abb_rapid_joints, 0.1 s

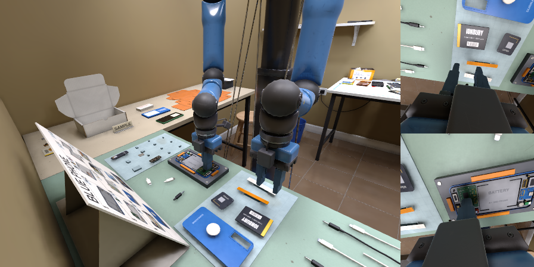R joints -37 14 82 0 -96 37, 433 48 836, 0 0 -100, 0 -100 0, 0. L joints 10 4 106 0 -110 -10, 451 282 903, 0 0 -100, 0 -100 0, 34. Torso joints 747. Base. Camera 834 442 1252, -61 -64 -46, -70 71 -6
T_ROB_R: MoveAbsJ [-36.8,13.6,81.7,-0.2,-95.5,36.6], vmax, fine, tool0;
T_ROB_R: g_MoveTo 0.0;
T_ROB_L: MoveAbsJ [10.1,4.4,105.6,0.0,-109.8,-10.1], vmax, fine, tool0;
T_ROB_L: g_MoveTo 34.0;
Set_torso [747.0];
Set_base [0.0,0.0,0.0];

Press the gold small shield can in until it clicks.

T_ROB_R: MoveAbsJ [-36.7,14.0,78.7,-0.1,-93.1,36.7], vmax, fine, tool0;
T_ROB_L: MoveAbsJ [10.1,4.7,105.1,0.0,-109.6,-10.1], vmax, fine, tool0;
Set_base [0.0,0.2,0.0];
